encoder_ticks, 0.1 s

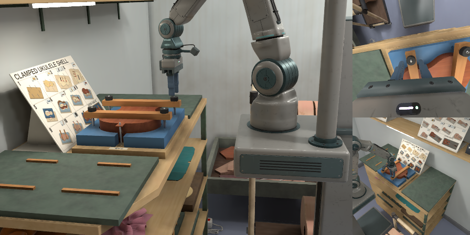R joints 29 11 8 125 -2 44 -15, 412 -137 1030, -1 0 -100, 8 100 0, 40. Torso joints 564. Base. Camera 104 1244 1346, 20 -94 -28, -98 -20 -4
2372,2174,2137,3472,2025,2551,1881,40,564,0,0,2048

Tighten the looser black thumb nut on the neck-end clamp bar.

2371,2185,2136,3478,2023,2535,1883,40,564,0,0,2048
